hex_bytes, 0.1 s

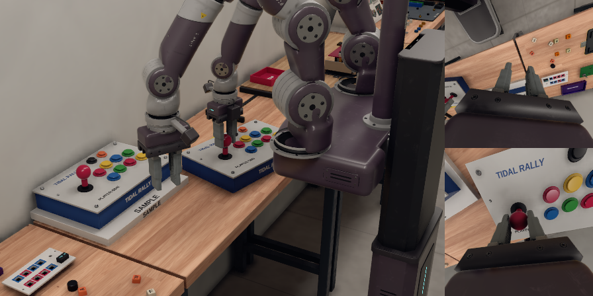R 2 783 1626, 0 100 0, 73 0 68, 36. L -121 644 1149, 0 100 0, -87 0 -50, 32. Base. Camera 893, 0 44 90, 100 1 0

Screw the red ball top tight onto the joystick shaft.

7FE7FD803821810A9FAB0800800800800800800A9B800800800
